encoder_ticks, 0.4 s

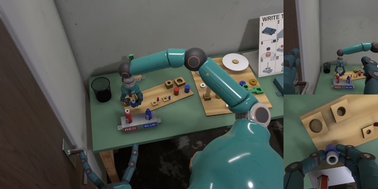R joints 148 32 -134 65 148 -71 171, 592 -70 72, -3 -3 -100, -72 -69 4, 20, tips 0 -19 145, 12 19 146, -12 17 147. L joints -15 75 99 134 -55 41 -86, 317 295 428, 77 -63 11, -63 -78 -3, 126, tips 0 75 145, 12 -74 147, -12 -74 147. Torso joints 402. Base. Camera 11 456 1068, 45 -46 -77, -76 -65 -6
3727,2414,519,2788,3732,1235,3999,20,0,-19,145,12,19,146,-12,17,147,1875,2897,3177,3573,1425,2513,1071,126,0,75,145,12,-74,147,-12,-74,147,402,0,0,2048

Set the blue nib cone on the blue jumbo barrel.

3682,2466,664,2794,3594,1173,3723,5,0,-10,142,12,13,144,-12,10,144,1876,2896,3177,3573,1426,2514,1071,126,0,75,145,12,-74,147,-12,-74,147,402,0,0,2048
